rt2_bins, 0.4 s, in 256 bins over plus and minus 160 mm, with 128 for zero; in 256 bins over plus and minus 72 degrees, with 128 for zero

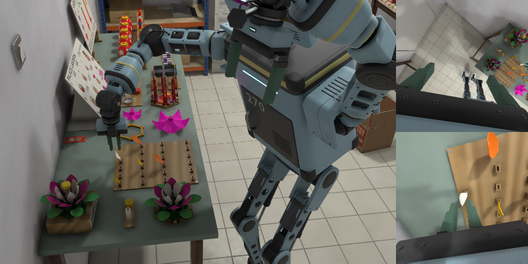R 500 -397 82, 1 1 -100, -92 40 0, 20. L 445 318 688, 21 0 -98, 0 -100 0, 110. Base. Camera 898 867 1084, -42 -69 -59, -85 52 0

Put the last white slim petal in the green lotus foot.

0 128 128 113 128 128 128 255 128 128 128 128 128 128 0 128 128 128
